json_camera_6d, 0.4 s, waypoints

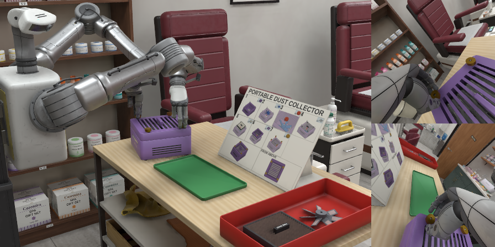R -14 -2 1743, 0 95 32, 2 32 -95, 29, tips 15 28 134, 26 73 135, 7 74 135, -11 43 68. L -203 -39 1866, 1 95 30, 13 30 -95, 17, tips 16 -34 134, 26 -68 135, 7 -66 135, -11 -46 61. Base. Camera 669, -1 -95 -31
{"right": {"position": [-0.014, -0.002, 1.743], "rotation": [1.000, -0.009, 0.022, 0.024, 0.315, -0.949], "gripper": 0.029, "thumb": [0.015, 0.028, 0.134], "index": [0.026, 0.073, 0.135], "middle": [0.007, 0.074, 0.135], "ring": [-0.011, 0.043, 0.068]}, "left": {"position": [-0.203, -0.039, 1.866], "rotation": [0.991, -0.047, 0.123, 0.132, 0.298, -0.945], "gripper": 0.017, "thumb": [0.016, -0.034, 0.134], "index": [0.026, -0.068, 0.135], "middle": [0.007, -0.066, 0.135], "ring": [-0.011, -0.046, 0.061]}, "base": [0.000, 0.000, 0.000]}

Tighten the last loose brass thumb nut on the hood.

{"right": {"position": [-0.012, -0.003, 1.743], "rotation": [0.581, -0.261, 0.771, 0.814, 0.173, -0.555], "gripper": 0.025, "thumb": [0.015, 0.031, 0.134], "index": [0.026, 0.069, 0.135], "middle": [0.007, 0.070, 0.135], "ring": [-0.011, 0.043, 0.071]}, "left": {"position": [-0.203, -0.039, 1.867], "rotation": [0.717, 0.201, -0.667, -0.697, 0.226, -0.681], "gripper": 0.002, "thumb": [0.016, -0.048, 0.130], "index": [0.025, -0.062, 0.134], "middle": [0.007, -0.060, 0.133], "ring": [-0.011, -0.046, 0.061]}, "base": [0.000, 0.000, 0.000]}
